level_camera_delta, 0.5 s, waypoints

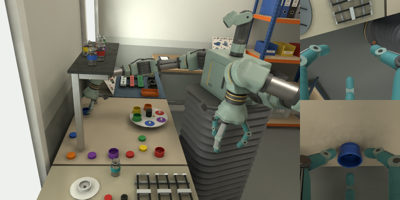R -344 684 1209, -34 94 -2, -42 -17 -89, 60, tips 0 -37 146, 33 20 146, -33 19 147. L 277 429 599, 0 100 0, -34 0 94, 85, tips 0 50 147, 44 -25 147, -44 -25 147. Base. Camera 1539, 3 44 90, 100 -7 0

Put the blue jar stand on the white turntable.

R500511500500500500485t500508500i493496500m507496500 L500500500500500500501t500500499i500499500m500500500 B500500501
